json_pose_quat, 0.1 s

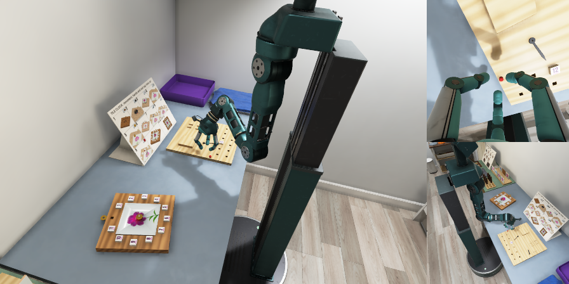R 296 -139 82, 1 1 -100, -83 -56 -1, 36, tips 0 -27 152, 22 13 152, -22 13 152. Base. Camera 118 841 857, 12 -79 -60, -97 -21 9
{"arm": {"position": [0.296, -0.139, 0.082], "rotation": [0.005, -0.884, 0.468, -0.002], "gripper": 0.036, "thumb": [0.000, -0.027, 0.152], "index": [0.022, 0.013, 0.152], "middle": [-0.022, 0.013, 0.152]}, "base": [0.000, 0.000, 0.000]}

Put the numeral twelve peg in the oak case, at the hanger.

{"arm": {"position": [0.269, -0.203, 0.080], "rotation": [-0.005, -0.872, 0.489, -0.007], "middle": [-0.023, 0.013, 0.152]}}
